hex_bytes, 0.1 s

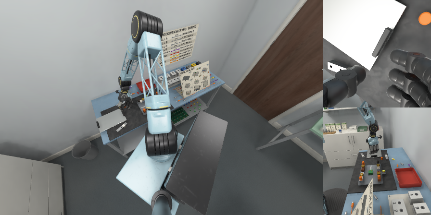R -355 844 585, -22 93 -29, 52 36 78, 33, tips 0 -29 176, 30 26 178, 0 27 178, -30 27 178. Base. Camera 968, 0 82 57, 100 0 0

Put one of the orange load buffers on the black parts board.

7538387BE783750602C7B800800800800800800800800800800800800800800800
